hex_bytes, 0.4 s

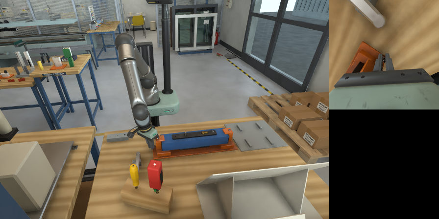R -96 691 714, 15 99 1, -74 10 66, 8. Base. Camera 716, -2 54 84, 100 4 0

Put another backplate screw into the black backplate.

7F38154FC7FF8227FDF13800800800
